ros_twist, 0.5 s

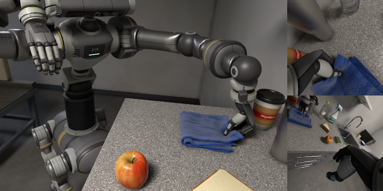R 487 -231 1113, 0 0 -100, 100 0 0, 40, tips 13 13 104, 18 66 105, 3 66 105, -10 66 102, -23 68 92. L 815 165 930, -35 -33 -87, -64 -59 48, 2, tips 13 -30 106, 18 -45 106, 7 -44 106, -10 -38 102, -23 -40 92. Camera 1056 -369 1300, -70 56 -44, 61 79 4

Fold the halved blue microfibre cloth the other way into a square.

right_twist: {linear: {x: 0.000, y: 0.000, z: 0.000}, angular: {x: 0.00, y: 0.00, z: 0.00}}
right_gripper: {position: 0.040}
right_thumb: {thumb_x: 0.000, thumb_y: 0.000, thumb_z: 0.000}
right_index: {index_x: 0.000, index_y: 0.000, index_z: 0.000}
right_middle: {middle_x: 0.000, middle_y: 0.000, middle_z: 0.000}
right_ring: {ring_x: 0.000, ring_y: 0.000, ring_z: 0.000}
right_little: {little_x: 0.000, little_y: 0.000, little_z: 0.000}
left_twist: {linear: {x: -0.011, y: -0.008, z: 0.065}, angular: {x: 0.05, y: -0.05, z: 0.00}}
left_gripper: {position: 0.000}
left_thumb: {thumb_x: 0.000, thumb_y: 0.000, thumb_z: 0.000}
left_index: {index_x: 0.000, index_y: 0.000, index_z: 0.000}
left_middle: {middle_x: 0.000, middle_y: 0.000, middle_z: 0.000}
left_ring: {ring_x: 0.000, ring_y: 0.000, ring_z: 0.000}
left_little: {little_x: 0.000, little_y: 0.000, little_z: 0.000}
